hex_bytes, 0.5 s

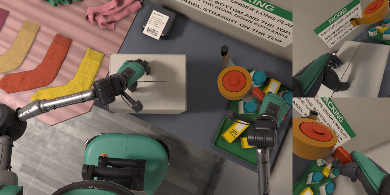R 400 920 85, 28 96 5, 45 -17 88, 0, tips 38 73 95, 19 33 99, 6 30 76, -8 25 74, -18 27 82. L -30 950 176, 13 99 -6, -57 3 -82, 60, tips 15 -9 125, 21 -84 125, 4 -84 125, -13 -85 122, -28 -87 109. Base. Camera 1199, -1 99 12, 100 1 0

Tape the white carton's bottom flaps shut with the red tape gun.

745B4B53B57B8BD43DFFF800800800800800800800800800800800800800800800800800800800800800660800800800800800800800800800800800800800800800800800800
